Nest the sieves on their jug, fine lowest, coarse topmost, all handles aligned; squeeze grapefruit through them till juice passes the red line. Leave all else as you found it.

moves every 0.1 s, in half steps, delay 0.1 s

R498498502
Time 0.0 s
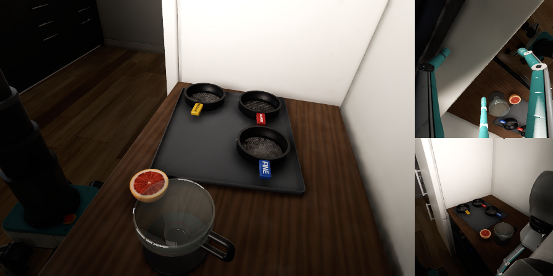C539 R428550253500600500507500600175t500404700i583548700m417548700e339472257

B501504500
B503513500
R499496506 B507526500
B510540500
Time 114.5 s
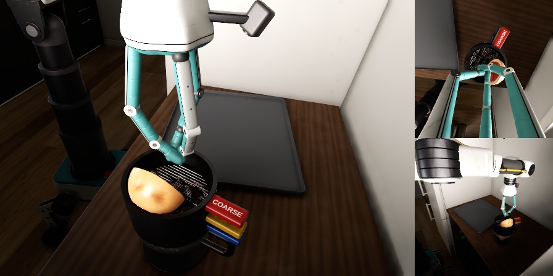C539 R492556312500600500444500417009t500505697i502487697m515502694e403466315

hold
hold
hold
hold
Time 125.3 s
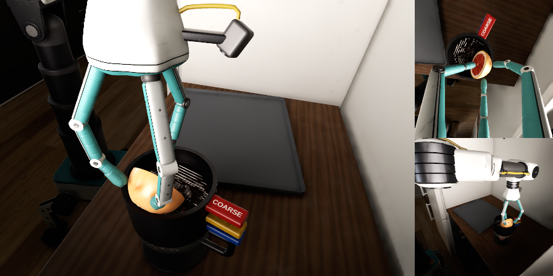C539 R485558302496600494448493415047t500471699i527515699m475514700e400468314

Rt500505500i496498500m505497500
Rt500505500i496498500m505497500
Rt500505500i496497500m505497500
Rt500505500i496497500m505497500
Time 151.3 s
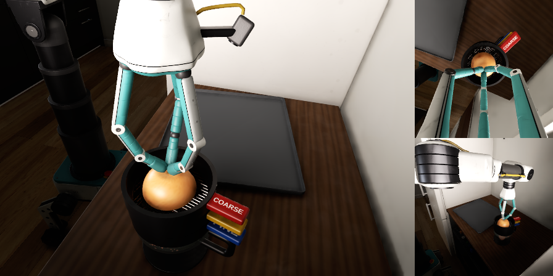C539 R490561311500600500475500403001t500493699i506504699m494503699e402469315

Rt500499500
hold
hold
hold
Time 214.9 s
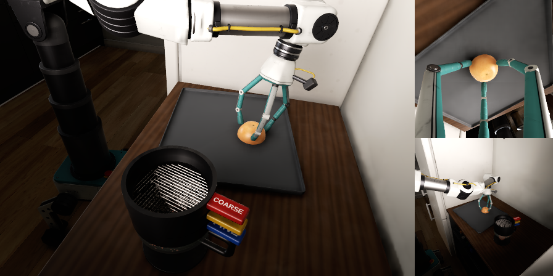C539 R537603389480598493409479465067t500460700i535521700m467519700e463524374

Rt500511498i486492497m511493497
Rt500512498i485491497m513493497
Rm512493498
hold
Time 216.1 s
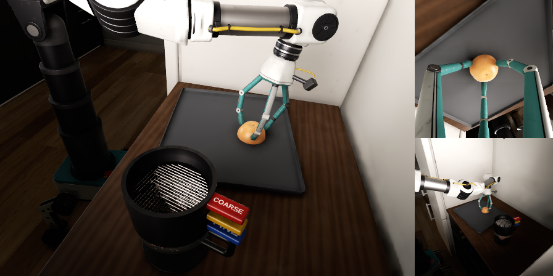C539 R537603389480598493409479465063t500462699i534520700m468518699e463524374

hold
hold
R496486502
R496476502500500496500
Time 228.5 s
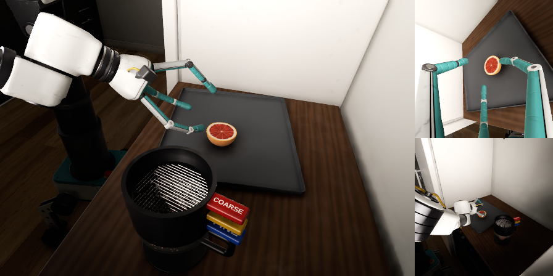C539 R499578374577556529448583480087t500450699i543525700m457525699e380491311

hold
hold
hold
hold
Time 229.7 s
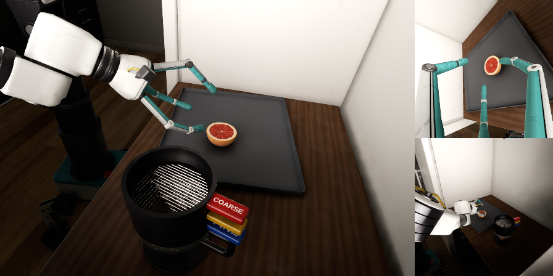C539 R499578374577556529448583480087t500450699i543525700m457525699e380491311

hold
hold
hold
hold
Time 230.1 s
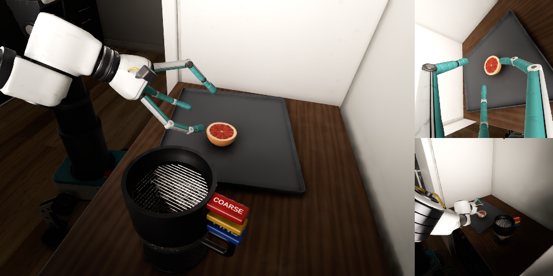C539 R499578374577556529448583480087t500450699i543525700m457525699e380491311

hold
hold
hold
hold
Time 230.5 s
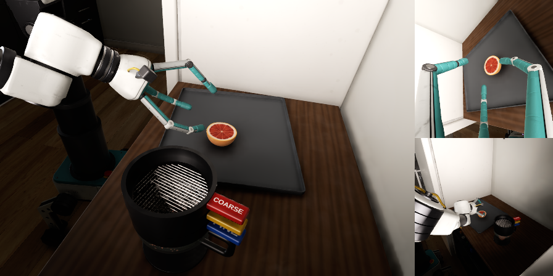C539 R499578374577556529448583480087t500450699i543525700m457525699e380491311

hold
hold
hold
hold
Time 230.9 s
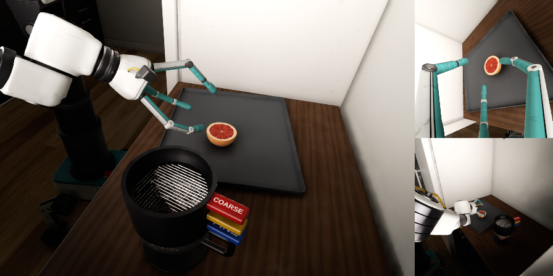C539 R499578374577556529448583480087t500450699i543525700m457525699e380491311

hold
hold
hold
hold
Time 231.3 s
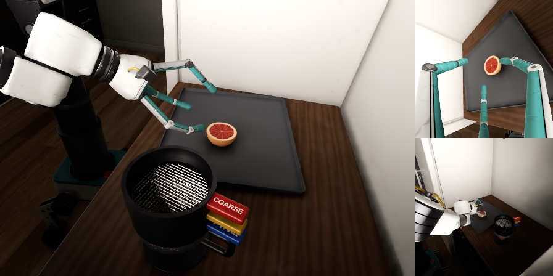C539 R499578374577556529448583480087t500450699i543525700m457525699e380491311

hold
hold
hold
hold
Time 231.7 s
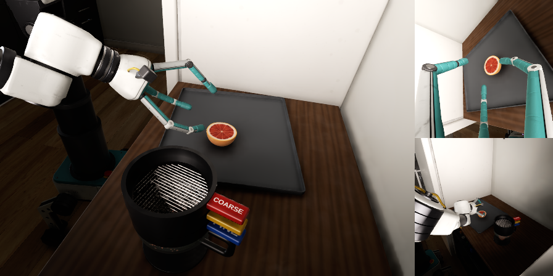C539 R499578374577556529448583480087t500450699i543525700m457525699e380491311

hold
hold
hold
hold
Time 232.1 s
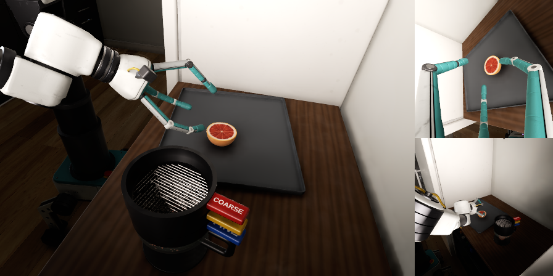C539 R499578374577556529448583480087t500450699i543525700m457525699e380491311

hold
hold
hold
hold
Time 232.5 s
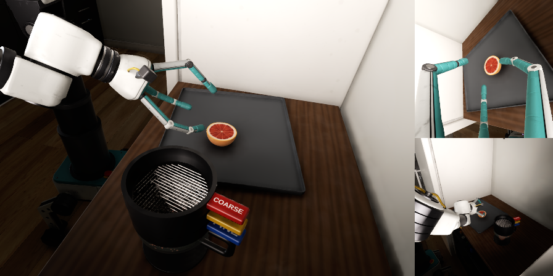C539 R499578374577556529448583480087t500450699i543525700m457525699e380491311

hold
hold
hold
hold
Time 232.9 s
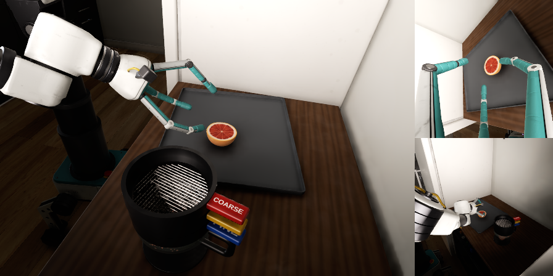C539 R499578374577556529448583480087t500450699i543525700m457525699e380491311

hold
hold
hold
hold
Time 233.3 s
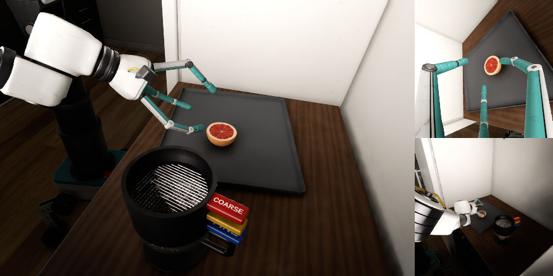C539 R499578374577556529448583480087t500450699i543525700m457525699e380491311

hold
hold
hold
hold
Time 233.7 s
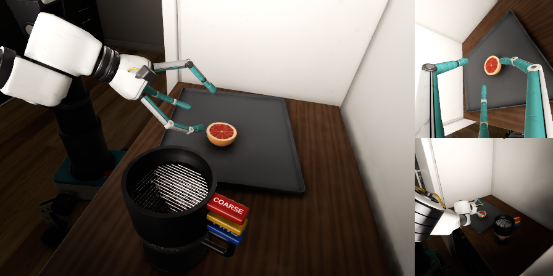C539 R499578374577556529448583480087t500450699i543525700m457525699e380491311

hold
hold
hold
hold
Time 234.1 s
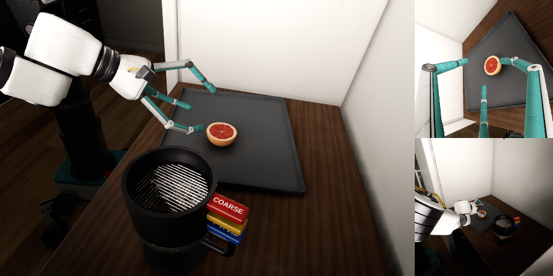C539 R499578374577556529448583480087t500450699i543525700m457525699e380491311

hold
hold
hold
hold
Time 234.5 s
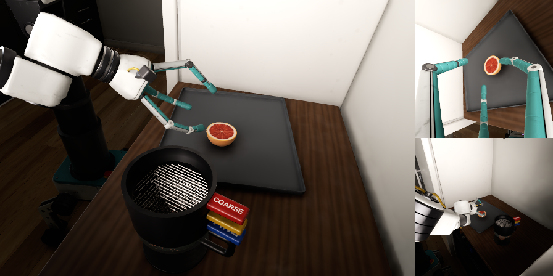C539 R499578374577556529448583480087t500450699i543525700m457525699e380491311

hold
hold
hold
hold
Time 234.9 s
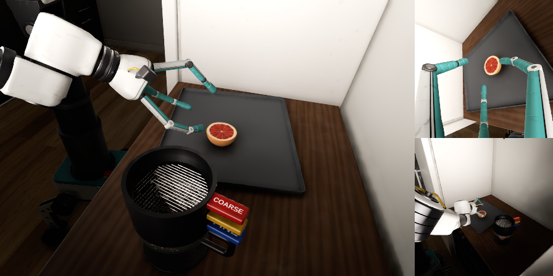C539 R499578374577556529448583480087t500450699i543525700m457525699e380491311

hold
hold
hold
hold
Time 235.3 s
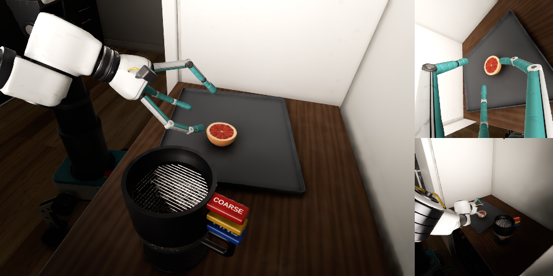C539 R499578374577556529448583480087t500450699i543525700m457525699e380491311

hold
hold
hold
hold
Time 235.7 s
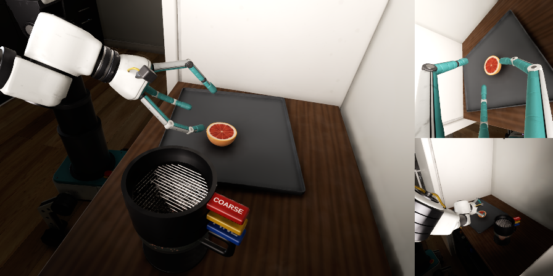C539 R499578374577556529448583480087t500450699i543525700m457525699e380491311

hold
hold
hold
hold
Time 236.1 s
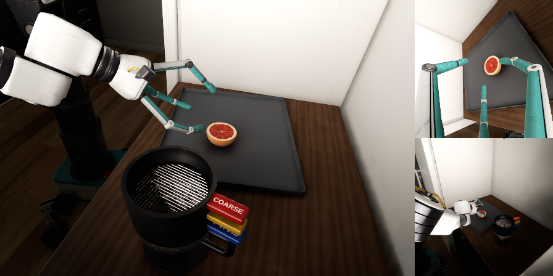C539 R499578374577556529448583480087t500450699i543525700m457525699e380491311

hold
hold
hold
hold
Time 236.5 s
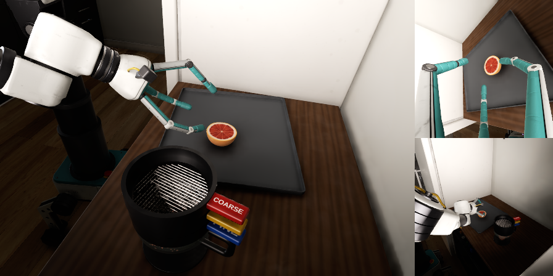C539 R499578374577556529448583480087t500450699i543525700m457525699e380491311

hold
hold
hold
hold
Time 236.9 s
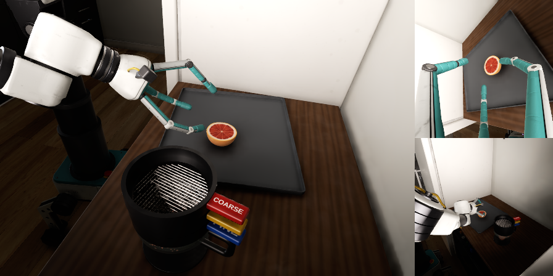C539 R499578374577556529448583480087t500450699i543525700m457525699e380491311

hold
hold
hold
hold
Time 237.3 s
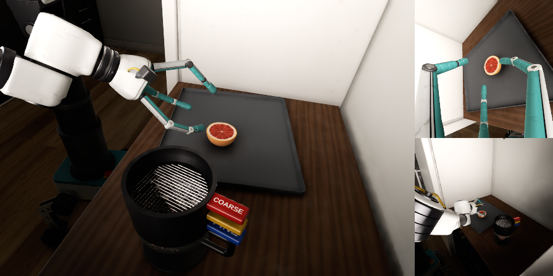C539 R499578374577556529448583480087t500450699i543525700m457525699e380491311

hold
hold
hold
hold
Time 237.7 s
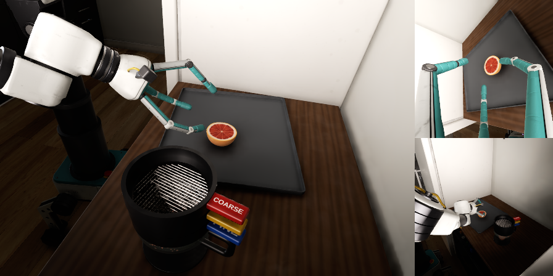C539 R499578374577556529448583480087t500450699i543525700m457525699e380491311

hold
hold
hold
hold
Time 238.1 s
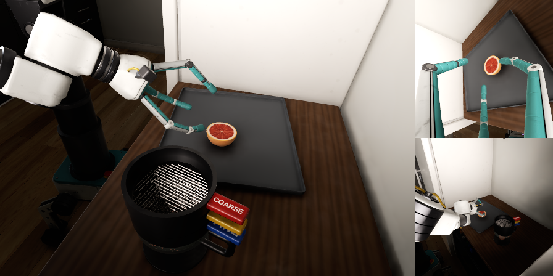C539 R499578374577556529448583480087t500450699i543525700m457525699e380491311

hold
hold
hold
hold
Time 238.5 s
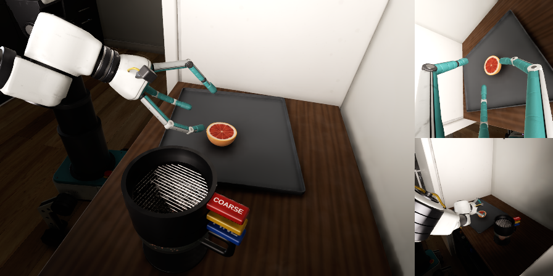C539 R499578374577556529448583480087t500450699i543525700m457525699e380491311

hold
hold
hold
hold
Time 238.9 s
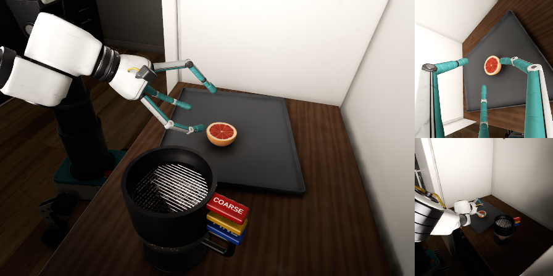C539 R499578374577556529448583480087t500450699i543525700m457525699e380491311

hold
hold
hold
hold
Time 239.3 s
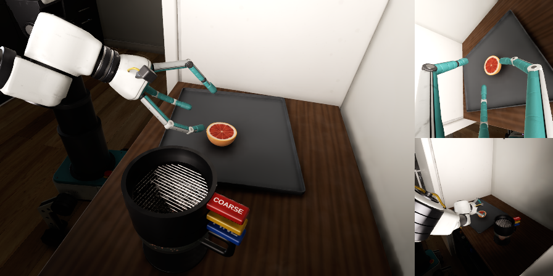C539 R499578374577556529448583480087t500450699i543525700m457525699e380491311

hold
hold
hold
hold
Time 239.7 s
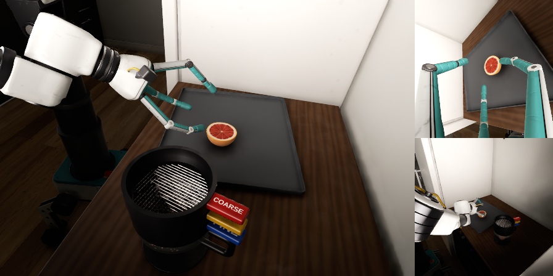C539 R499578374577556529448583480087t500450699i543525700m457525699e380491311

hold
hold
hold
hold
